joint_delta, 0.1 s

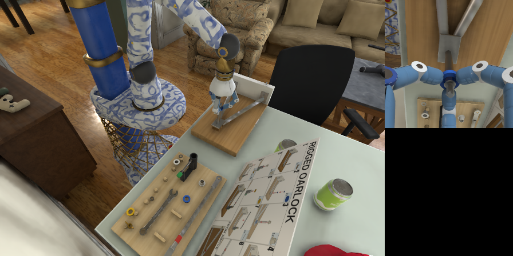R joints 22 6 23 116 0 57 27, 429 7 898, 2 4 -100, 89 -45 0, 19, tips 0 -16 132, 15 9 131, -16 9 132. Torso joints 394. Base. Camera 606 -550 1407, -32 59 -74, 87 49 2

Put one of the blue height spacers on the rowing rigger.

R494522498526490453508485t500508495i488495492m512492491 B500500500
